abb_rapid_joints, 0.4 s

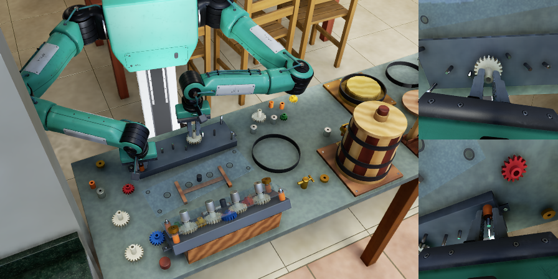R joints 86 31 -95 96 -78 91 -116, 536 -118 55, -31 0 -95, 0 -100 0, 16. L joints 74 32 -78 121 79 -99 87, 450 77 81, 1 -1 -100, -1 -100 1, 14. Torso joints 584. Base. Camera 1423 -74 1092, -67 14 -73, 21 98 -1
T_ROB_R: MoveAbsJ [85.9,31.4,-94.7,95.6,-78.2,91.5,-116.2], vmax, fine, tool0;
T_ROB_R: g_MoveTo 15.6;
T_ROB_L: MoveAbsJ [74.3,31.6,-78.5,121.4,79.5,-99.2,86.9], vmax, fine, tool0;
T_ROB_L: g_MoveTo 14.4;
Set_torso [584.4];
Set_base [0.0,0.0,0.0];

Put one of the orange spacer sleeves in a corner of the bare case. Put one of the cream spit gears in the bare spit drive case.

T_ROB_R: MoveAbsJ [85.9,31.3,-94.7,95.6,-78.3,91.4,-116.2], vmax, fine, tool0;
T_ROB_R: g_MoveTo 0.0;
T_ROB_L: MoveAbsJ [72.9,31.8,-79.5,121.1,77.6,-98.1,86.4], vmax, fine, tool0;
T_ROB_L: g_MoveTo 0.0;
Set_base [0.0,-0.1,0.0];
